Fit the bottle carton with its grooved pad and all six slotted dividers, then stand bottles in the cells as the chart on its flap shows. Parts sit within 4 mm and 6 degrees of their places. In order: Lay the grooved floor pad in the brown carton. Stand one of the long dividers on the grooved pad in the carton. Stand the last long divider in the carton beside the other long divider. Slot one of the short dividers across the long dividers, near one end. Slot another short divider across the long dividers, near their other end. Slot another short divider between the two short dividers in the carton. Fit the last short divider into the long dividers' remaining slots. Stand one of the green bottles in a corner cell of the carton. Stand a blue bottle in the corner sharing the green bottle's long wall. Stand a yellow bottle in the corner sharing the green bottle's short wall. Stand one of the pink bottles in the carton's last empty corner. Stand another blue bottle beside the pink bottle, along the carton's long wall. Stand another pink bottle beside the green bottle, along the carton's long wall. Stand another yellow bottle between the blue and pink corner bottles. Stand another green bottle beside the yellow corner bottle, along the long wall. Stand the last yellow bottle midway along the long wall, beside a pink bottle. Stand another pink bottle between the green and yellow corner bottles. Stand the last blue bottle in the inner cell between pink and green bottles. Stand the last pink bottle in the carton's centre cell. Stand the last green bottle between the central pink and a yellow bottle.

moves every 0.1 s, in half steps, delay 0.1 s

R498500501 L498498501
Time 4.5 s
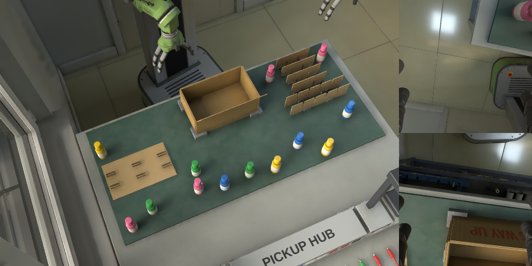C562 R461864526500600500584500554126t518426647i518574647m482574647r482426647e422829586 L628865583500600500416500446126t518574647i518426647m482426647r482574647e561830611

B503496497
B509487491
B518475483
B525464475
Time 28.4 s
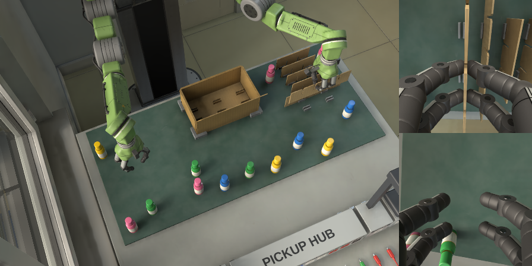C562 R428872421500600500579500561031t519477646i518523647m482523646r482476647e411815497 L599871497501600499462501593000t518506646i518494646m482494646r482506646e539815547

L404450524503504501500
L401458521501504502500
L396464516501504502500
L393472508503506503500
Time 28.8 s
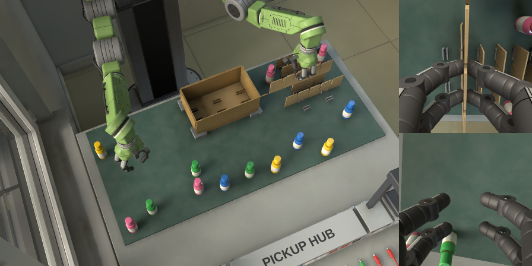C562 R427872422500600500579500561031t519477646i518523647m482523646r482476647e411815497 L579860501501600499464501593000t518506646i518494646m482494646r482506646e525821553

L393482502503508503500
L393492491501508502500
L393500485501510502500
L391506481501512502500
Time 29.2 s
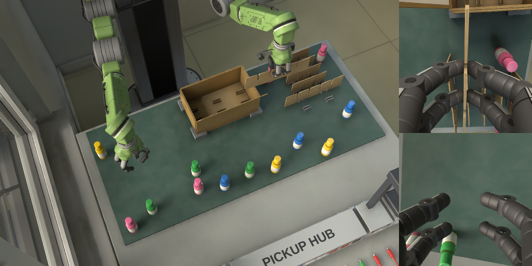C562 R427872421500600500579500561031t519477646i518523647m482523646r482476647e411815497 L556856501501600499469501595000t518506646i518494646m482494646r482506646e512821559

L393508481501512502500
L395508480501514502500
L397506481501514502500
L410506485501512502500
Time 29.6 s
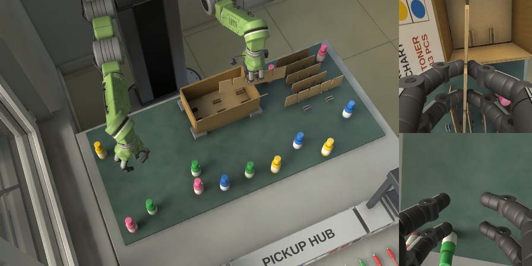C562 R427872421500600500579500561031t519477646i518523647m482523646r482476647e411815497 L533857496501600500478501598000t518506646i518494646m482494646r482506646e502823562

L428506486501510502500
L451504490
L470502495499504503500
hold
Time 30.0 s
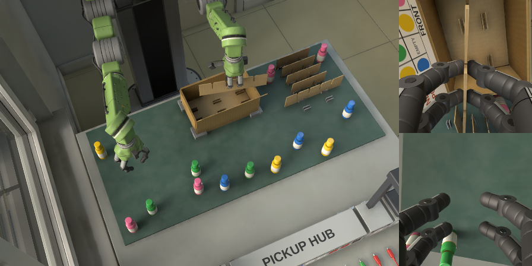C562 R427872421500600500579500561031t519477646i518523647m482523646r482476647e411815497 L517858492501600500485500599000t518506646i518494646m482494646r482506646e498824562

hold
hold
L499498503
L497500503
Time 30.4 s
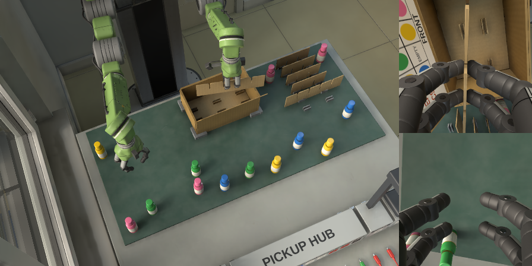C562 R427872421500600500579500561031t519477646i518523647m482523646r482476647e411815497 L515859492500600500486500599000t518506646i518494646m482494646r482506646e497824562

L492504501
L486510497
L475516493499500498500e492506497
L468520491e491504499
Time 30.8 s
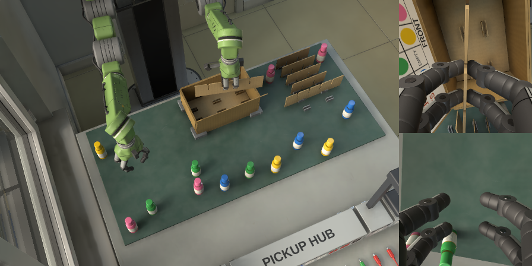C562 R427872421500600500579500561031t519477646i518523647m482523646r482476647e411815497 L513860491500600500486500599000t518506646i518494646m482494646r482506646e497825562

L472518494e493504499
L482514499e496504500
L492524501e499508503
L499540503e499512507
